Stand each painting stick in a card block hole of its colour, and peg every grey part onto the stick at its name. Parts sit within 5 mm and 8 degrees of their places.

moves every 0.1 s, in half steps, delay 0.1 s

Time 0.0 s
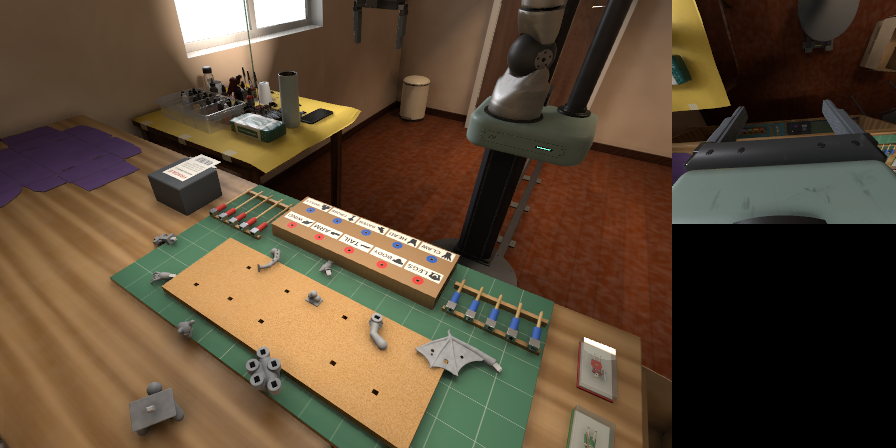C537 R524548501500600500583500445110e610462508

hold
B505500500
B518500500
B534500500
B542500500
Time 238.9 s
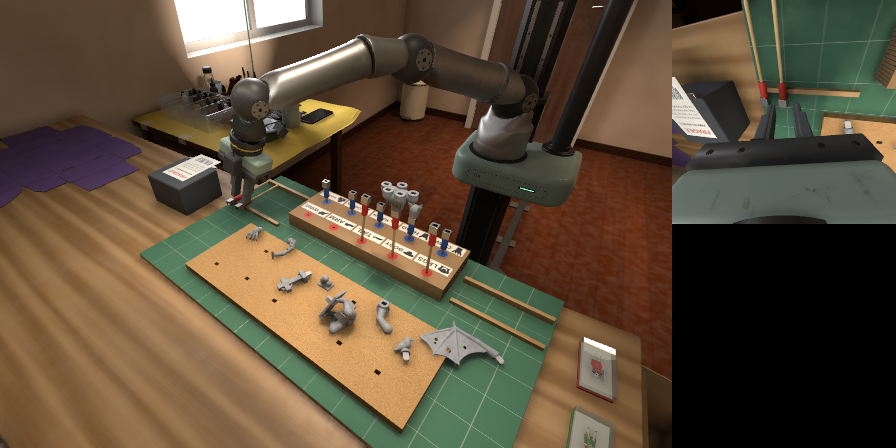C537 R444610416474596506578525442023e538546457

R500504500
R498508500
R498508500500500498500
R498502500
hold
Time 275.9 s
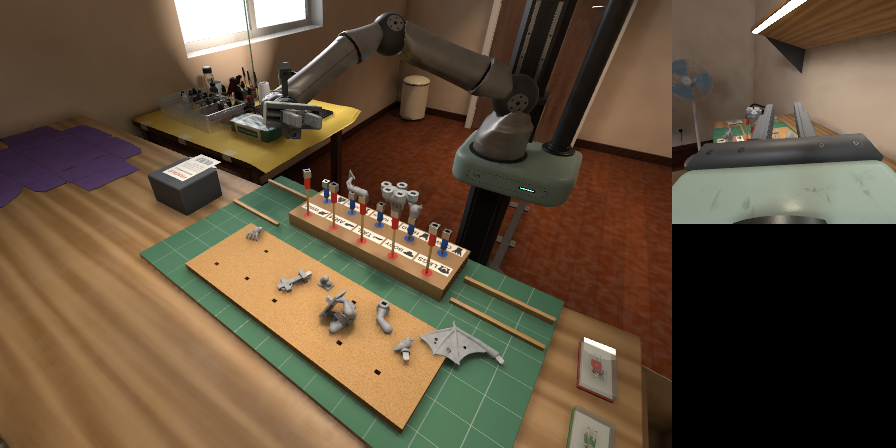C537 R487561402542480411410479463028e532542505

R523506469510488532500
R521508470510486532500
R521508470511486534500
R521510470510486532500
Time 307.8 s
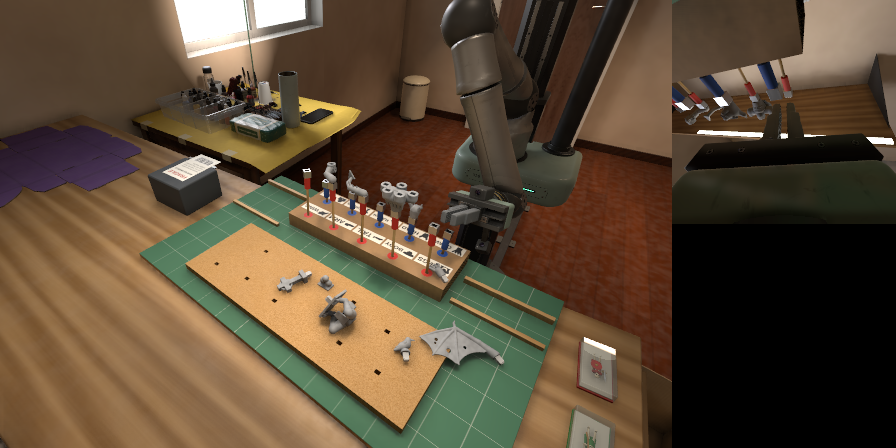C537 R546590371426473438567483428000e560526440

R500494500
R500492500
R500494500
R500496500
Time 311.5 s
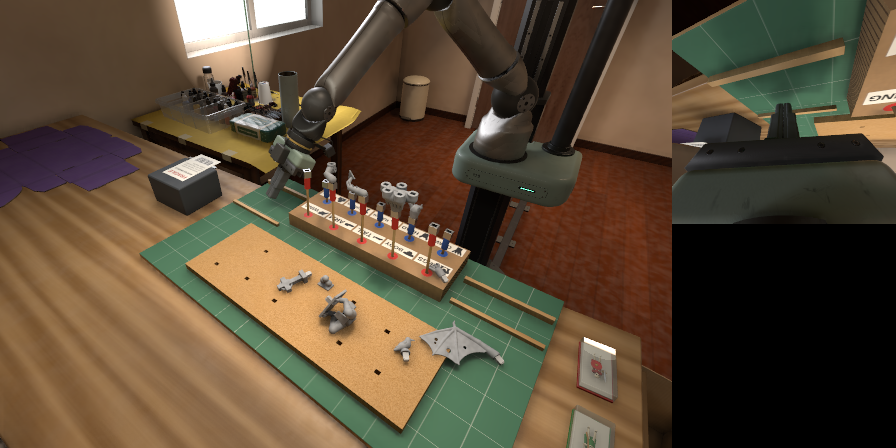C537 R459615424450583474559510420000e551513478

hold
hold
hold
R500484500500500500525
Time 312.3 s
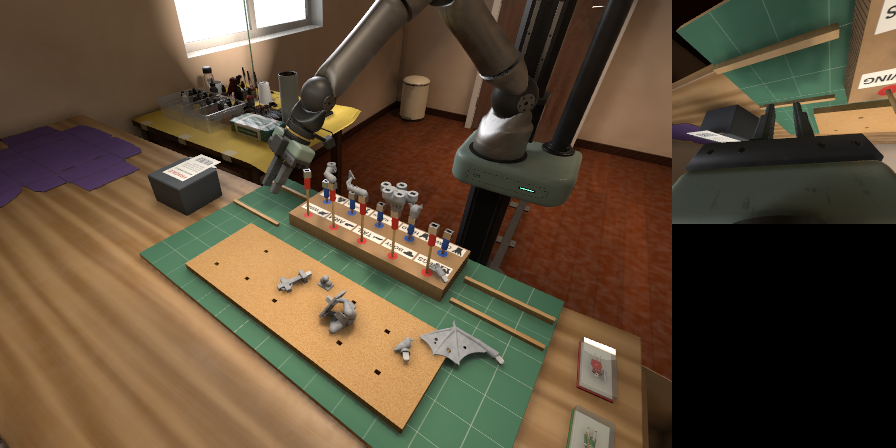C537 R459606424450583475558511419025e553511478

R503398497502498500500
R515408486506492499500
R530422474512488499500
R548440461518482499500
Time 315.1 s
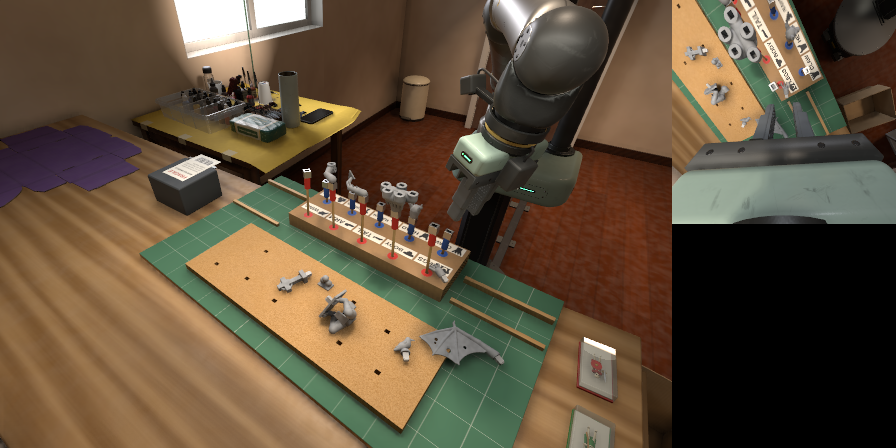C537 R545579355487597520588502547025e576521431

R500602500
R499590502
R497574505
R499548502
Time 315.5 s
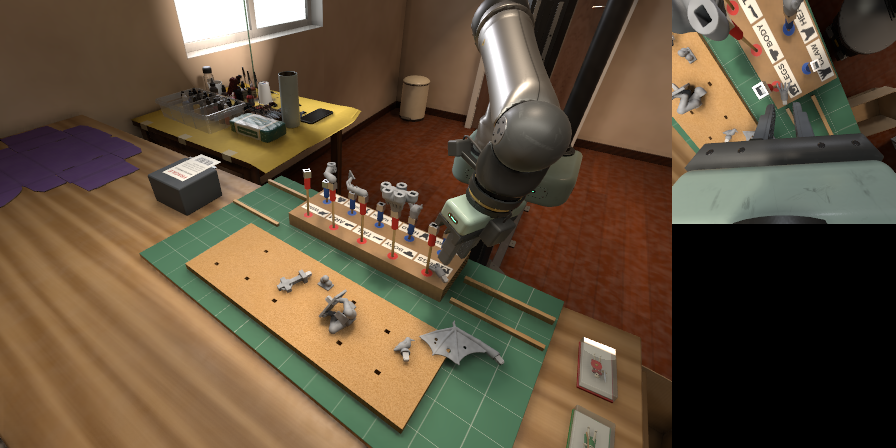C537 R545600355487597520588502547025e572525431

R499526502
hold
hold
hold
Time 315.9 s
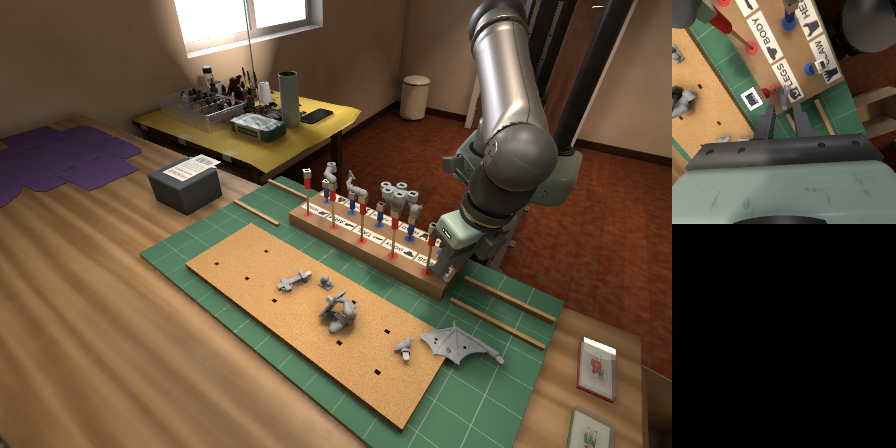C537 R545605356487597520588502547025e571527430

R500506500
R499514502
R497522505
R495526505500500498500
R497522503
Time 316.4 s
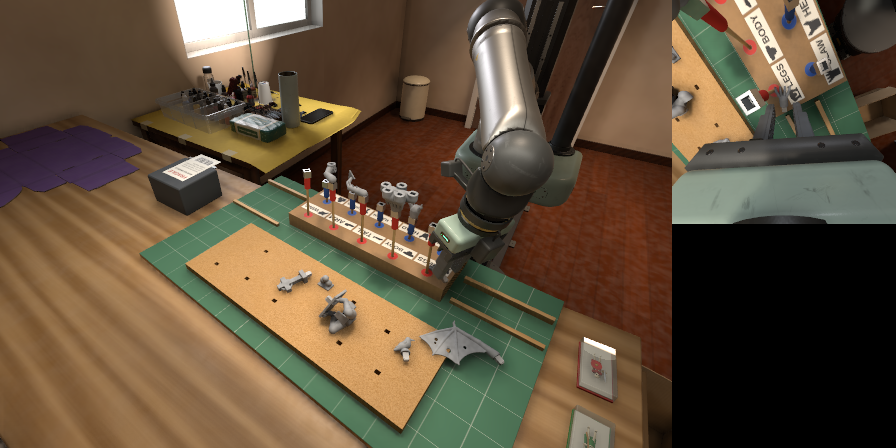C537 R545608356487597519588502547025e570527430

R499514502
hold
hold
hold
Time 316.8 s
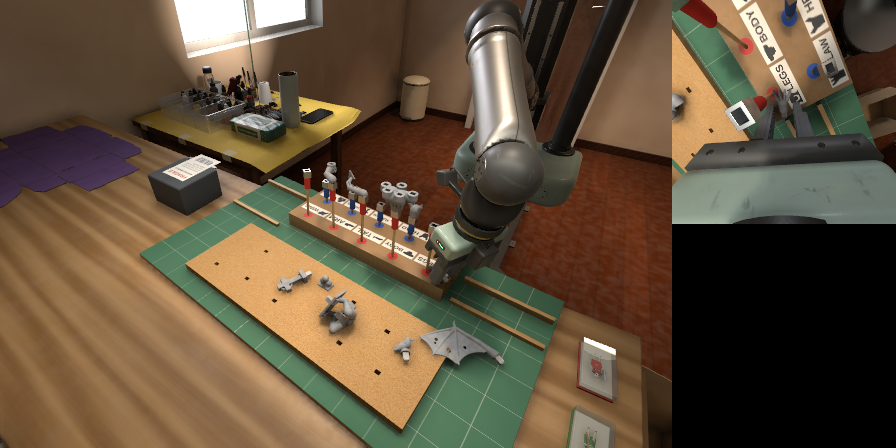C537 R544611357488597519588502547025e569528430

R500500500500500500497
hold
R500500500500500500497
hold
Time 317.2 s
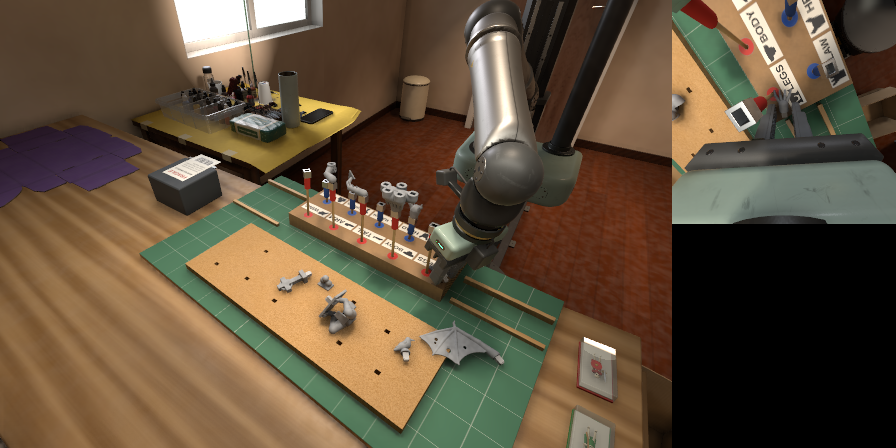C537 R544611357488597519588502547019e569528430

R500500500500500500497
hold
R500500500500500500497
hold
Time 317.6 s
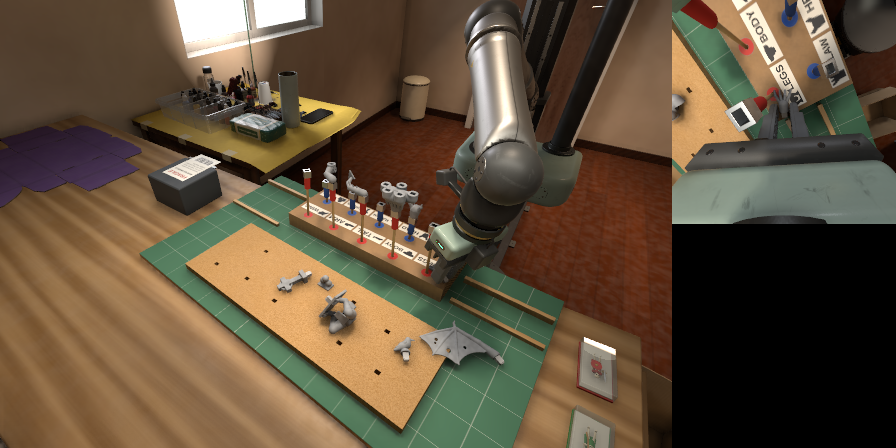C537 R544611357488597519588502547013e569528430

R500500500500500500497
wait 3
R500492500
R500482500
R501462498
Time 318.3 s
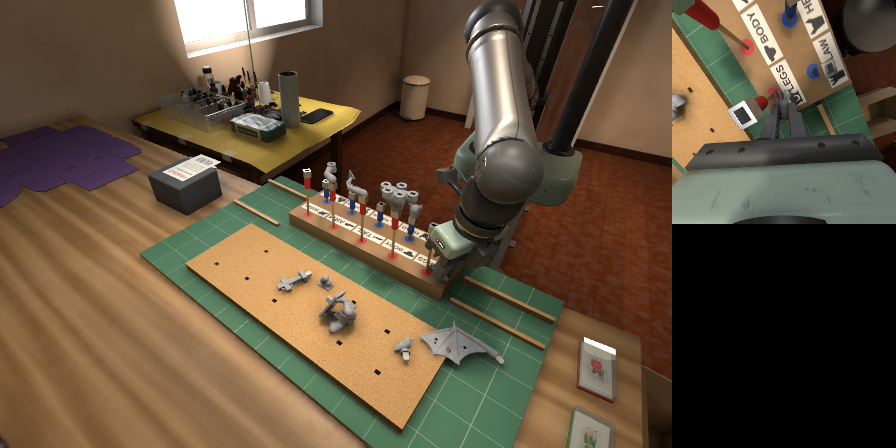C537 R544610357488597519588502547012e569528431

R505444497500502500500
R513424493500504500500
R518408489500504498500
R521400486501504498500
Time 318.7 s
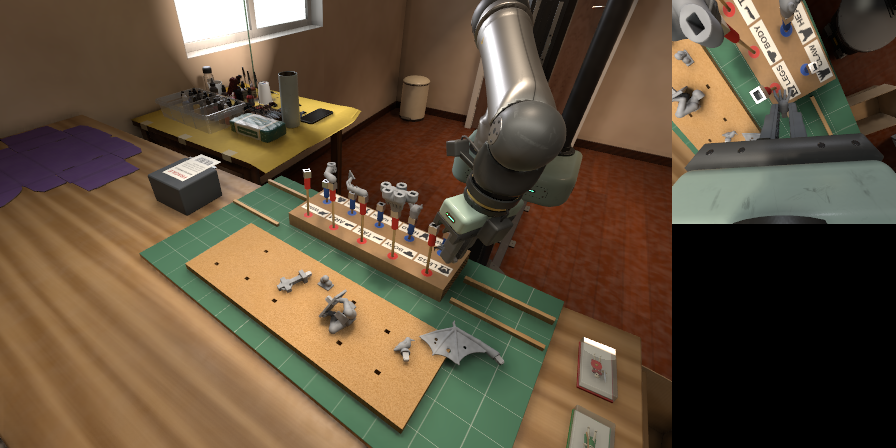C537 R546596356488597519589502546012e572524431

R516402490501506498500
R497418505500506500500e507492504
R471434524499506502500
R445454543499506502500
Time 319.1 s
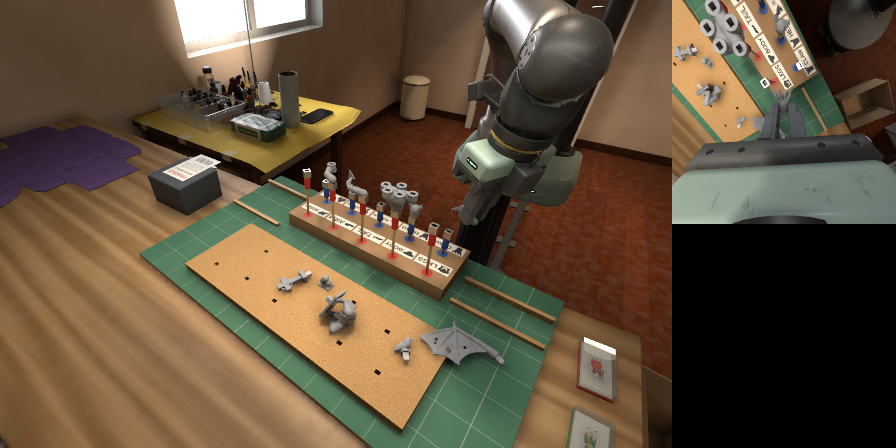C537 R547576356490598520591501542012e576522431

R427468554499504502500
R417480562499506502500
R415484563499506504500
R415488563499506504500
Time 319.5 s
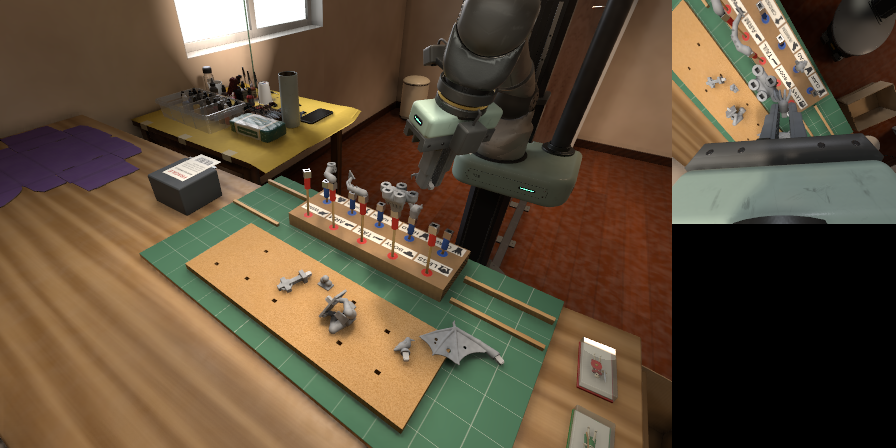C537 R531569368489598519592503538012e571517440

R413490565499506504500
R413494565499506504500
R415496565499506504500e469496541
R415500563499506504500
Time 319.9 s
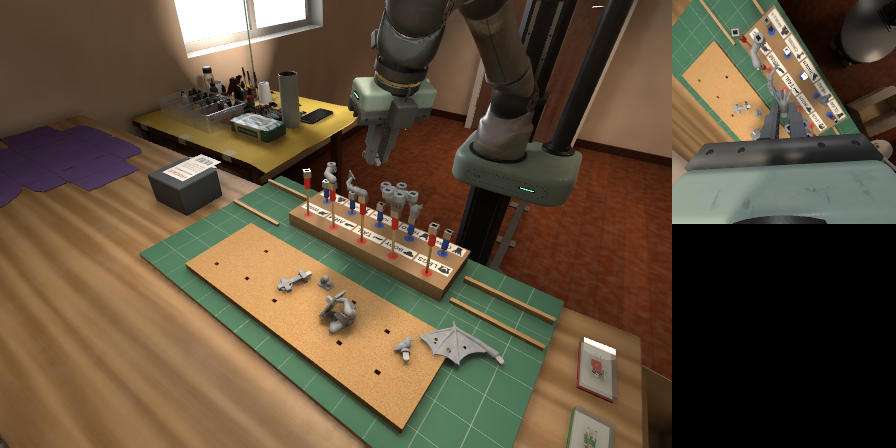C537 R512567382486597518594507534012e566514449

R413504563497506505500
R415506563497504505500
R413508565499504504500
R413512565499506504500
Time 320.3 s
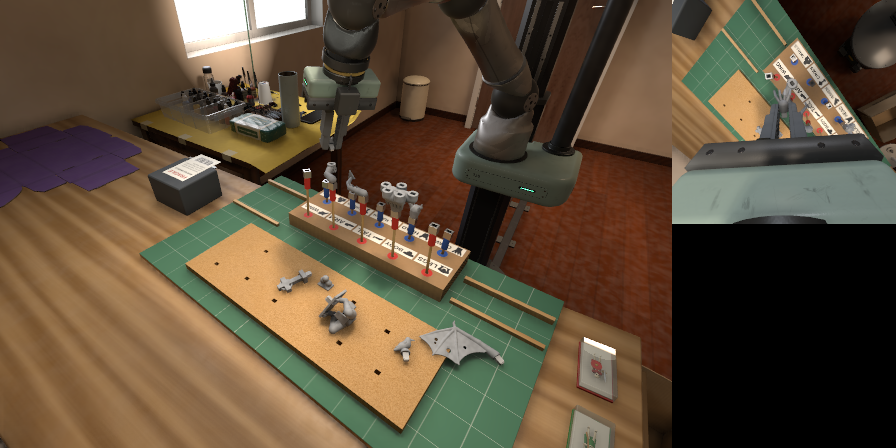C537 R493568397484597517595510530012e559514456

R415516563497506505500
R415518563497506505500
R417522562499506504500
R422530559499506502500
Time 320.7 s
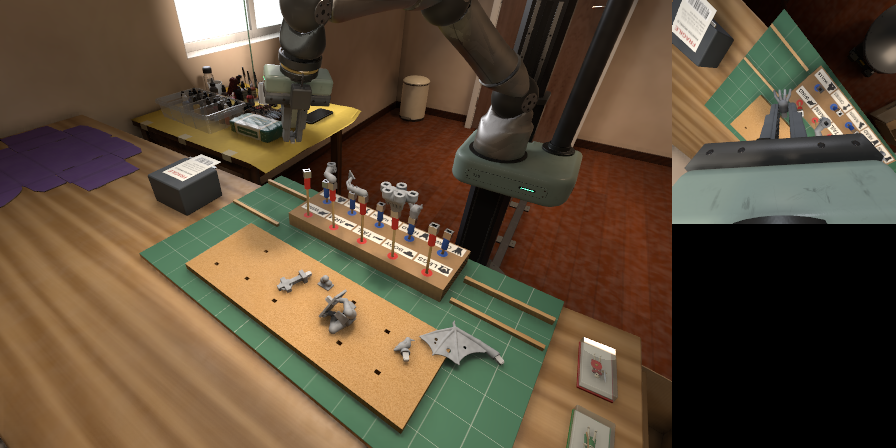C537 R474572411482597517596514525012e553518462

R431540553499504502500
R448560540502504500500
R471578524503504495500e467544506
R488594511504502491500
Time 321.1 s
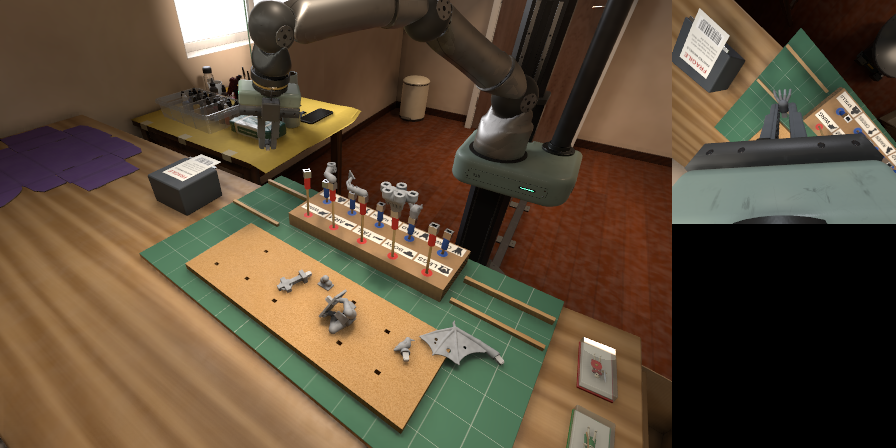C537 R461583421483597518597513522012e545526464

R498602509505502488500
R503604503505502488500
R502598501503502489500
R500580502502502493500
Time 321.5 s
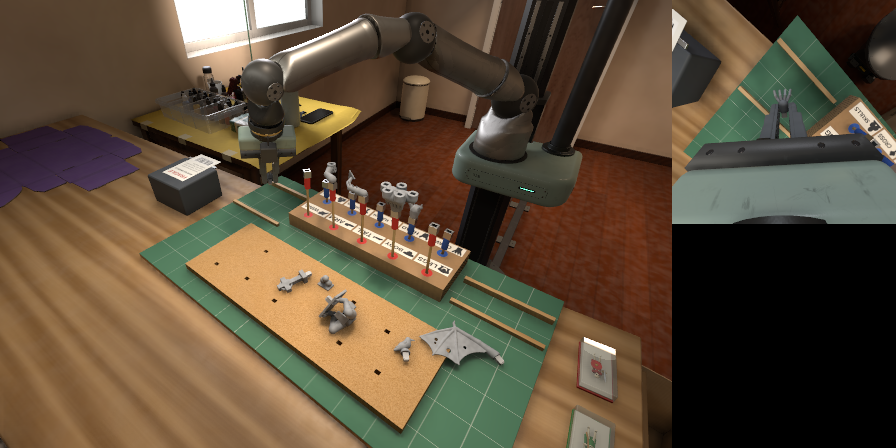C537 R460605423492597521598504521012e539537463

R502560501503500495500
R502536500
R500518500
R500506500
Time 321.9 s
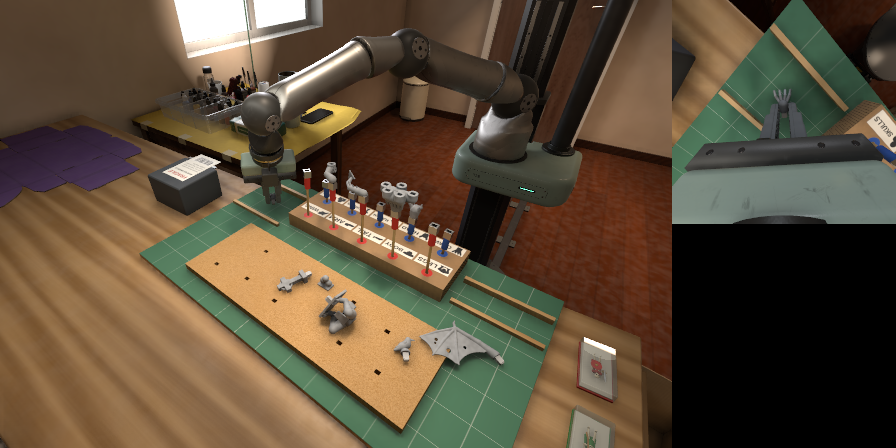C537 R461617423495597523598500520012e536544462

hold
R500500500
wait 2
R500504500
R500508500
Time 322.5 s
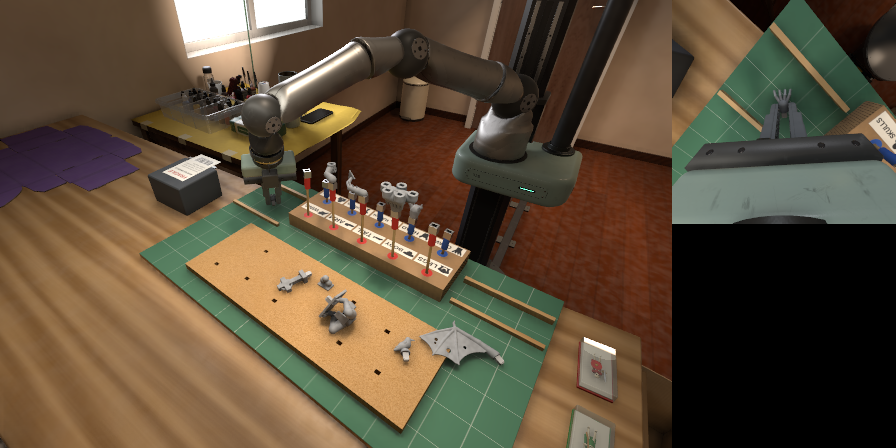C537 R461617423495597523598501520012e536545462

R500508500
R500506500
hold
R500502500500500500511
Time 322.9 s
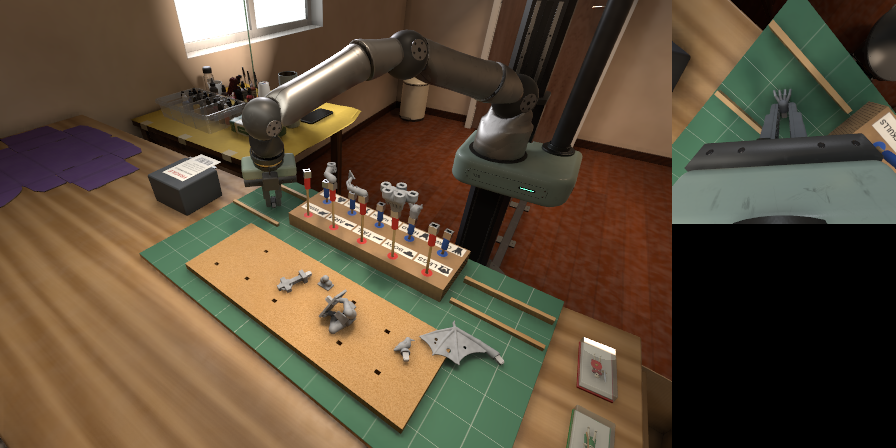C537 R461619423495597523598501520012e536545462

hold
R500498500
R500494500
R500488498
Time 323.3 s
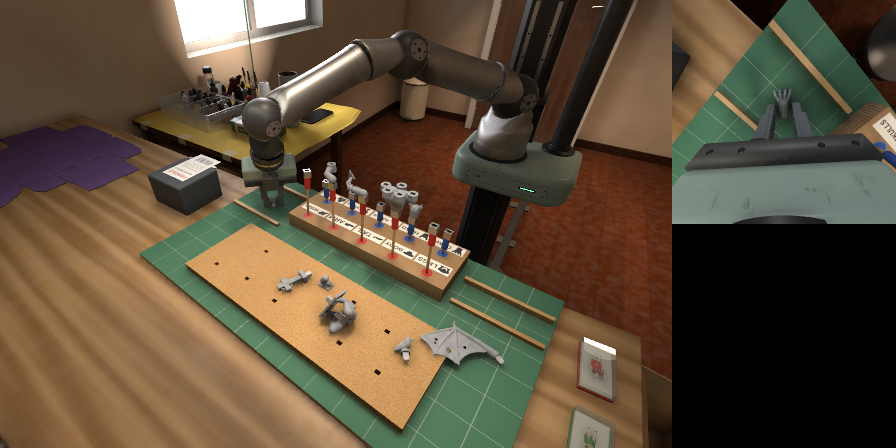C537 R461619423495597523598501520023e536545462

R500480494
R502472493
R501474496
R499482496
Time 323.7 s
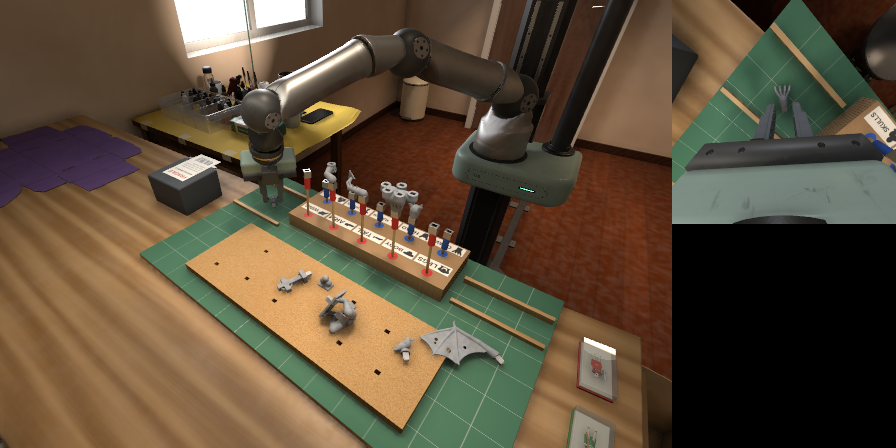C537 R461614422495597523598501520023e537544461

R501494498
hold
hold
hold
R499500502496500499513
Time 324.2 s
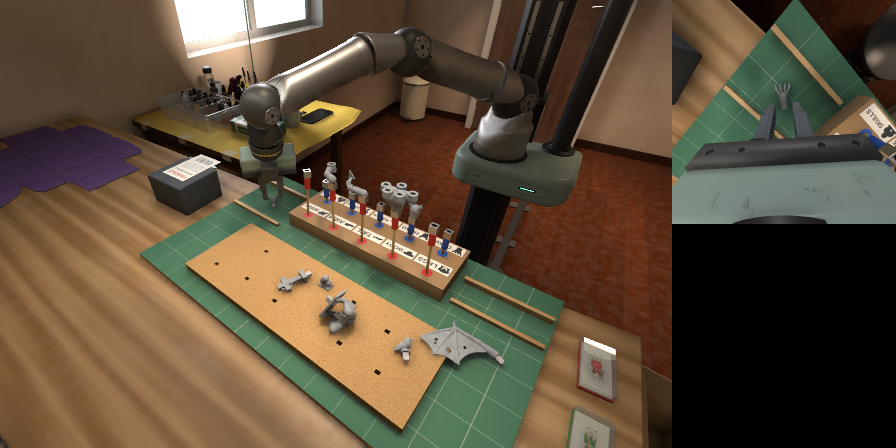C537 R461612422495597523598501520023e537544461

R499502504489500499500
R498504509478500495500
R498502509469500493500
R497502513465500492500
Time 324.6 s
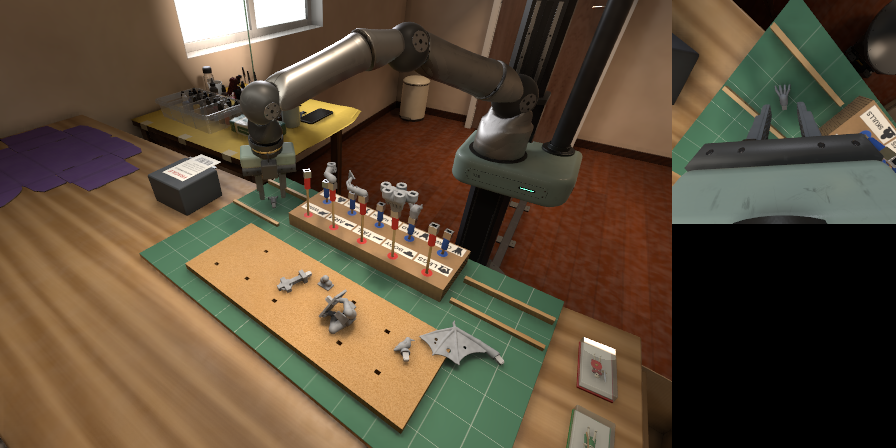C537 R461613422496599514598501520036e536541466

R499502511463500493500
R497502511463500493500
R497502513463500491500
R497502513463500491500e486512576
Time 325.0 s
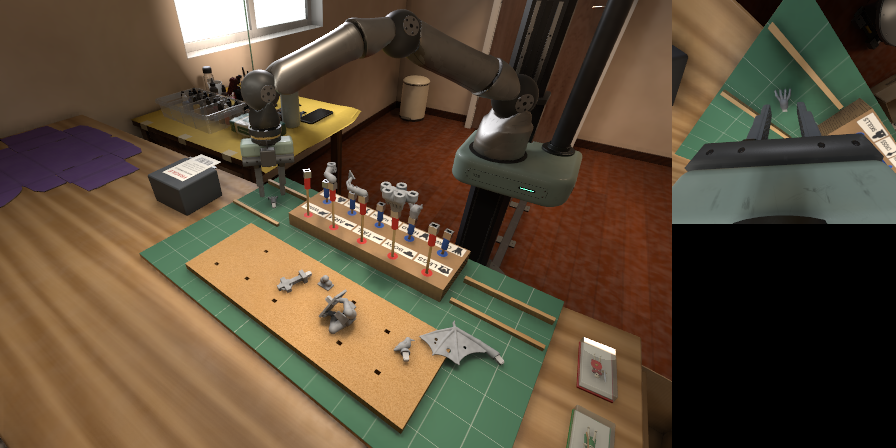C537 R460613425501599487598501520036e534538481

R495500514463500493500e486518574
R497498513463500493500
R497498513463500491500
R495498514463498493500
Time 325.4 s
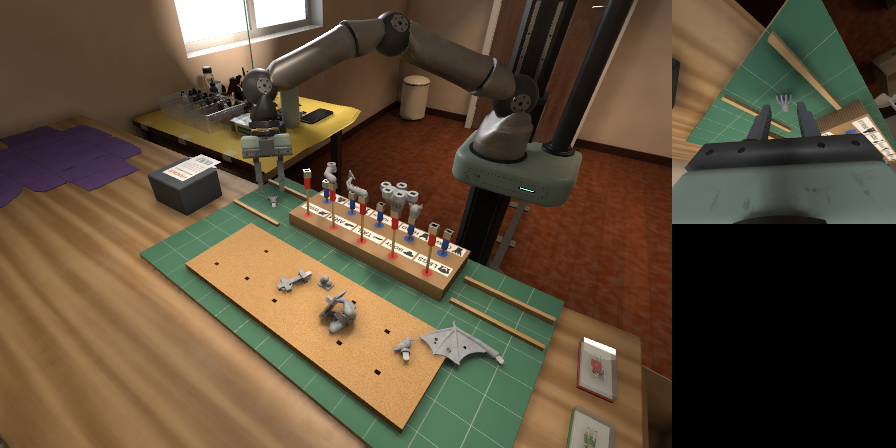C537 R460613428507591460598501520036e532541496

R498500515463498493500
R498498515463500491500
R496498516463500491500
R497498513465500492500
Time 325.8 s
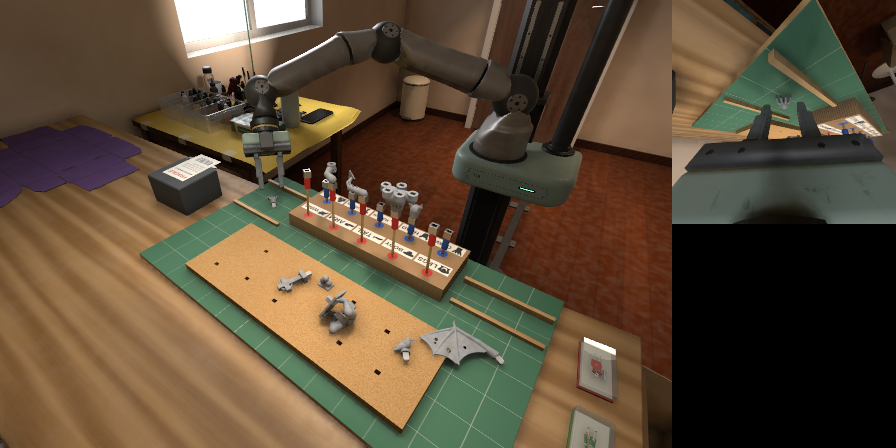C537 R459613431513576436598501520036e530549510

R497496513465500492500
R499500504471500493500
R500506498478500495500
R503508489
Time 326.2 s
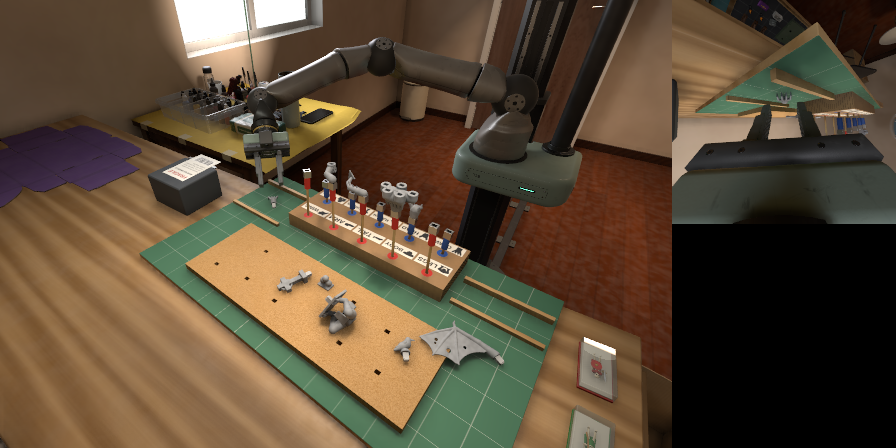C537 R458613434516557420598501520036e529560519

R502508491496500499500
R502504493
hold
hold
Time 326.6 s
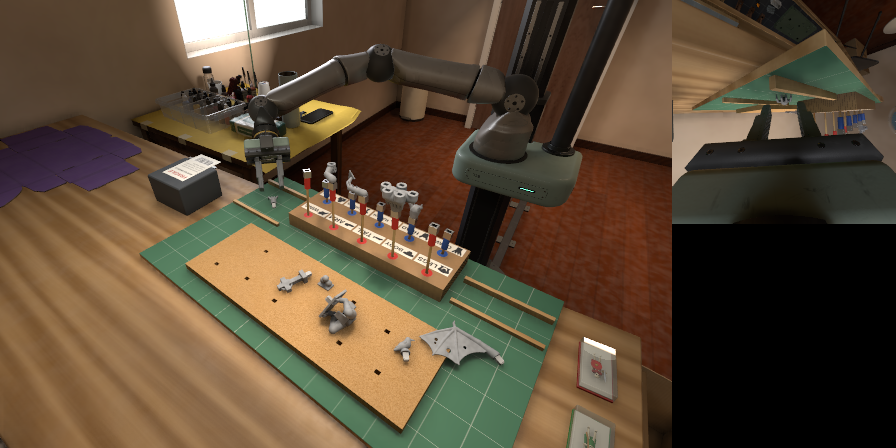C537 R459614432517552417598501520036e528563519

hold
R500504494502500500500
R503508487504502499500
R503512481503502497500
R505514478503500497500
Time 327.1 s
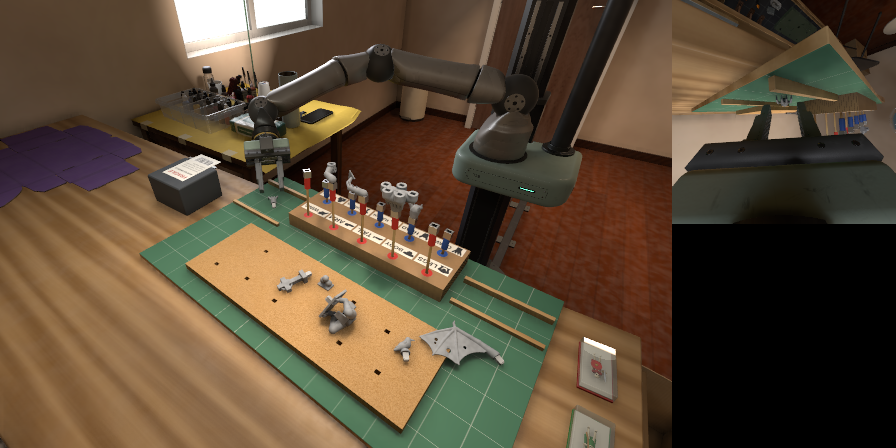C537 R459615430516554417598500520036e528563518

R503512481
R503508489
R501504496
hold
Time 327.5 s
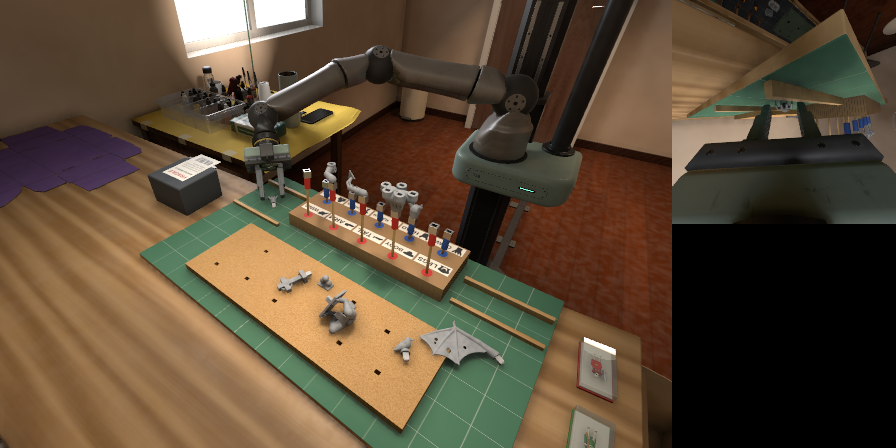C537 R460617427517555418598499520036e527563516

hold
R500500500500500500497
hold
hold
